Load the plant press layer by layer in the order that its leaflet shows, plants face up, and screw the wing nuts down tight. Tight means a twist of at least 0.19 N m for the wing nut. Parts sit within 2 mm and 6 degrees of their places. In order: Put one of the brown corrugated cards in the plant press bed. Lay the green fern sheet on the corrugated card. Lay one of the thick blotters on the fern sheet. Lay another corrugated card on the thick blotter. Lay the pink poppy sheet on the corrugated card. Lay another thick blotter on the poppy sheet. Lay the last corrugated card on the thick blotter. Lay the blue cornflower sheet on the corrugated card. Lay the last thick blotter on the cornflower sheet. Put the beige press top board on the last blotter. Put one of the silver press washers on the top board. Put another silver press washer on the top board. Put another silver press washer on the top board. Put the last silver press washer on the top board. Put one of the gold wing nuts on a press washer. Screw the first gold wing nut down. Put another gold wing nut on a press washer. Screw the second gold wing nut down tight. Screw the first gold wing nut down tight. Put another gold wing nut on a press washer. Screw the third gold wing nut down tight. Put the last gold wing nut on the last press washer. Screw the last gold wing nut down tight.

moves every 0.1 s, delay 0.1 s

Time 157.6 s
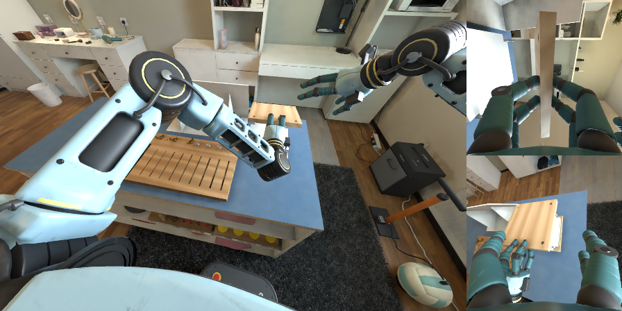C551 R564561363478577559592537485112t519434631i519566631m481566631r481434631e607544261 L535594362519510598502401510009t519513630i519488630m481488630r481513631e467538311 E517550

R491480549493519501500 L498517498
R493484539495516501500 L498510498
R494489528497512500500
R497494515
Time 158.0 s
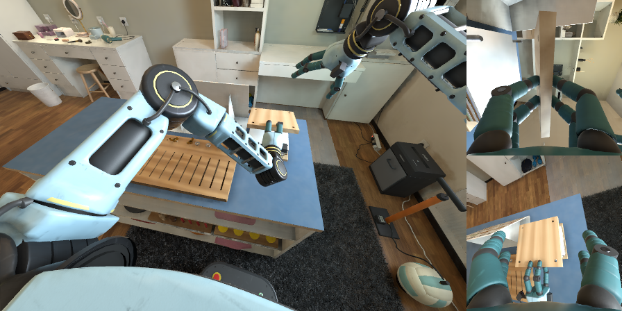C551 R562556375486581556587537468112t519434631i519566631m481566631r481434631e590537273 L535597362519510598502401510009t519513630i519488630m481488630r481513631e468541311 E517550

hold
hold
L500499499
hold
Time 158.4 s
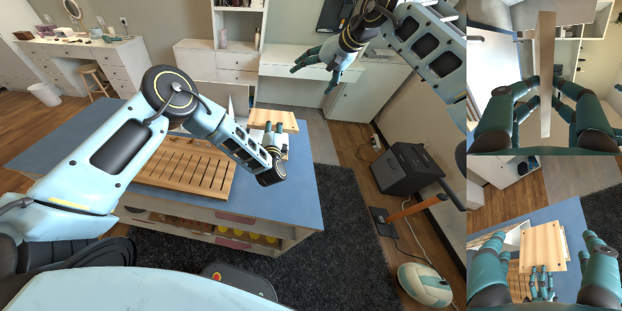C551 R562556377488581557587536467112t519434631i519566631m481566631r481434631e586537274 L535597362519510598502401510009t519513630i519488630m481488630r481513631e468541311 E517550

R499501498
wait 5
R499501497
hold
hold
hold
